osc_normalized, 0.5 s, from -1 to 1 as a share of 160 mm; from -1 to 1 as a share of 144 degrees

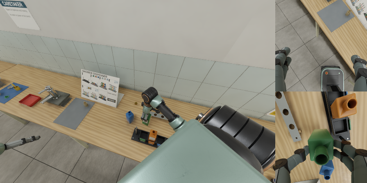R 389 -321 1008, 0 0 -100, -43 90 0, 45, tips 0 -31 145, 12 31 146, -12 31 147. L 501 301 1207, 42 -6 -91, -2 -100 5, 126, tips 0 75 145, 12 -74 147, -12 -74 147. Base. Head -35 47. Camera 118 -46 1677, 55 -39 -73, -58 -82 0

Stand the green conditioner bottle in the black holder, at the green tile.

[-0.346, 0.375, -0.047, -0.001, 0.000, 0.062, 0.53, 0.000, 0.000, 0.000, 0.000, 0.000, 0.000, 0.000, 0.000, 0.000, -0.001, 0.003, 0.000, 0.000, 0.000, 0.000, -1.00, 0.000, 0.000, 0.000, 0.000, 0.000, 0.000, 0.000, 0.000, 0.000, 0.000, 0.000, 0.000, 0.000, 0.000]
